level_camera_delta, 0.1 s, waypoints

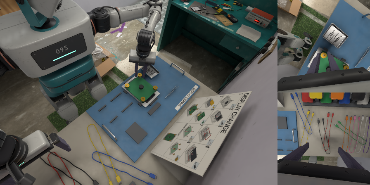R -253 540 49, 0 100 0, -76 0 -65, 128. L 62 671 528, 0 100 0, 100 0 -7, 31. Base. Camera 1598, 7 85 52, 100 -8 0

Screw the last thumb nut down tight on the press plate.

R500500500 L501501500500475500500 B500500500
